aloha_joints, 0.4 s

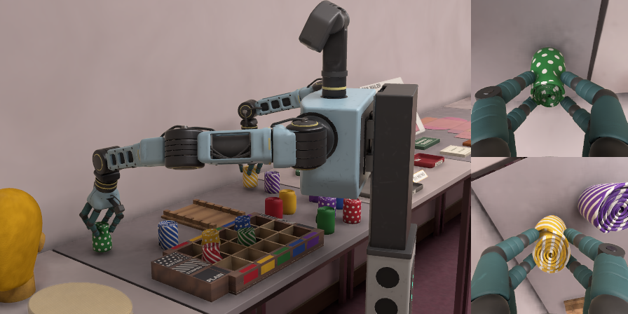R joints 96 76 -112 74 -84 75 36, 458 -542 896, 0 0 -100, -78 63 0, 28, tips 19 -20 131, 19 25 131, -19 23 132, -19 -22 131. L joints 89 17 -110 48 -76 55 89, 680 134 898, 30 -17 -94, 50 87 0, 30, tips 19 21 132, 19 -25 132, -19 -22 132, -19 23 132. Torso joints 706. Base. Camera -239 1597 1536, 32 -91 -25, -94 -33 -2
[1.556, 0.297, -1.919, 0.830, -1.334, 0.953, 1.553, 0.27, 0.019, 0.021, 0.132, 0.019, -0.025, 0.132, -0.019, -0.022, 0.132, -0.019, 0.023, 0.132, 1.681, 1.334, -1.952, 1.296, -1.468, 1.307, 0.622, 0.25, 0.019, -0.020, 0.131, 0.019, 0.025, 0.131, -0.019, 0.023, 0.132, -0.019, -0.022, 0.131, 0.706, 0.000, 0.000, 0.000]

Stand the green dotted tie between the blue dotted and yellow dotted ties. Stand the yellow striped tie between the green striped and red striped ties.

[1.626, 0.326, -1.905, 0.883, -1.329, 1.012, 1.574, 0.09, 0.019, 0.017, 0.131, 0.019, -0.017, 0.131, -0.019, -0.014, 0.131, -0.019, 0.016, 0.130, 1.745, 1.360, -1.906, 1.325, -1.493, 1.415, 0.632, 0.07, 0.019, -0.011, 0.131, 0.019, 0.017, 0.131, -0.019, 0.014, 0.131, -0.019, -0.013, 0.131, 0.706, 0.000, 0.000, 0.000]
